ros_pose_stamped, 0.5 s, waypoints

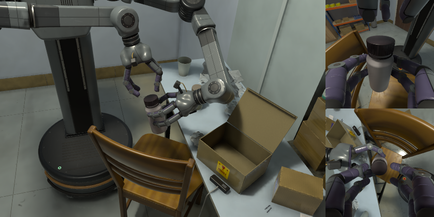R 516 285 275, 23 23 -95, -17 -95 -27, 55, tips 22 -37 176, 22 37 176, -22 37 176, -22 -37 176. L 543 317 164, -33 -78 -54, -89 44 -10, 56, tips 22 38 175, 22 -38 175, -22 -38 176, -22 39 175. Camera 1411 88 957, -73 21 -65, 26 97 3
right_pose: {position: {x: 0.5158, y: 0.2851, z: 0.2748}, orientation: {x: -0.981, y: 0.101, z: -0.102, w: 0.128}}
right_gripper: {position: 0.0553}
right_thumb: {thumb_x: 0.0221, thumb_y: -0.0374, thumb_z: 0.1761}
right_index: {index_x: 0.0221, index_y: 0.0371, index_z: 0.1758}
right_middle: {middle_x: -0.0221, middle_y: 0.0371, middle_z: 0.1758}
right_ring: {ring_x: -0.0221, ring_y: -0.0370, ring_z: 0.1758}
left_pose: {position: {x: 0.5430, y: 0.3172, z: 0.1641}, orientation: {x: 0.442, y: -0.758, z: 0.289, w: 0.383}}
left_gripper: {position: 0.0562}
left_thumb: {thumb_x: 0.0222, thumb_y: 0.0375, thumb_z: 0.1754}
left_index: {index_x: 0.0221, index_y: -0.0378, index_z: 0.1752}
left_middle: {middle_x: -0.0221, middle_y: -0.0377, middle_z: 0.1755}
left_ring: {ring_x: -0.0221, ring_y: 0.0387, ring_z: 0.1754}

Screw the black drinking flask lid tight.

right_pose: {position: {x: 0.5253, y: 0.2990, z: 0.2281}, orientation: {x: -0.989, y: 0.013, z: -0.106, w: 0.107}}
right_gripper: {position: 0.0556}
right_thumb: {thumb_x: 0.0221, thumb_y: -0.0376, thumb_z: 0.1761}
right_index: {index_x: 0.0221, index_y: 0.0374, index_z: 0.1758}
right_middle: {middle_x: -0.0221, middle_y: 0.0374, middle_z: 0.1758}
right_ring: {ring_x: -0.0221, ring_y: -0.0373, ring_z: 0.1758}
left_pose: {position: {x: 0.5429, y: 0.3173, z: 0.1643}, orientation: {x: 0.441, y: -0.759, z: 0.289, w: 0.383}}
left_gripper: {position: 0.0416}
left_thumb: {thumb_x: 0.0222, thumb_y: 0.0119, thumb_z: 0.1679}
left_index: {index_x: 0.0221, index_y: -0.0017, index_z: 0.1638}
left_middle: {middle_x: -0.0221, middle_y: -0.0012, middle_z: 0.1631}
left_ring: {ring_x: -0.0221, ring_y: 0.0020, ring_z: 0.1636}
